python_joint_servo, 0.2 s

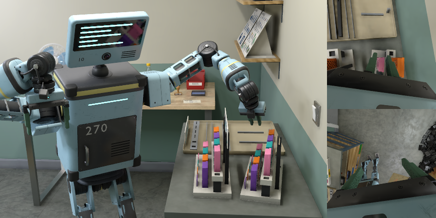R joints 133 56 -83 106 116 -115 56, 381 -299 410, 0 -1 -100, 0 -100 1, 110. L joints 20 119 -28 107 -93 83 -42, 264 662 222, -27 46 -85, 80 59 7, 26. Torso joints 491. Base. Camera 1671 -541 833, -85 44 -28, 46 89 -3
right.servo_j([2.325, 0.982, -1.452, 1.851, 2.028, -2.003, 0.986])
right.gripper.move(0.110)
left.servo_j([0.341, 2.076, -0.488, 1.865, -1.618, 1.449, -0.731])
left.gripper.move(0.026)
torso.move(0.491)
base.move(0.000, 0.000, 0.000)

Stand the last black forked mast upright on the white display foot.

right.servo_j([2.327, 0.981, -1.451, 1.851, 2.028, -2.005, 0.987])
left.servo_j([0.563, 2.148, -0.790, 1.925, -1.537, 1.253, -0.795])
